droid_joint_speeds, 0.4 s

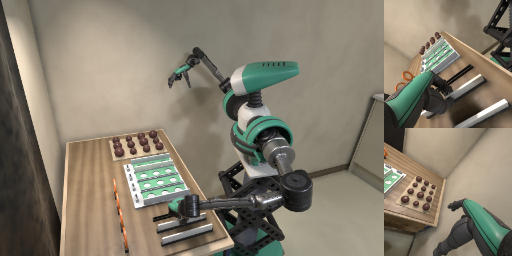R joints -43 83 96 117 94 -98 20, 366 -417 1192, 0 0 -100, 100 0 0, 96, tips 15 -12 123, 23 106 124, 6 106 125, -10 40 67, -21 39 60. L joints 63 89 -68 101 129 -63 -78, 414 353 892, 2 -8 -100, -25 96 -9, 1, tips 15 -37 124, 24 -53 126, 7 -53 125, -10 -40 63, -21 -39 57. Torso joints 242. Base. Camera 501 1096 1681, -13 -88 -45, -99 12 4

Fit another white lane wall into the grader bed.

[0.00, 0.00, 0.00, 0.00, 0.00, 0.00, 0.00, 0.00, 0.000, 0.000, 0.000, 0.000, 0.000, 0.000, 0.000, 0.000, 0.000, 0.000, 0.000, 0.000, 0.000, 0.000, 0.000, 0.12, -0.12, 0.15, 0.13, -0.17, -0.07, 0.41, 1.00, 0.000, 0.000, 0.000, 0.000, 0.002, -0.002, -0.001, 0.003, 0.000, 0.000, 0.000, -0.010, -0.001, 0.000, -0.006, 0.000, 0.000, 0.000, 0.000]
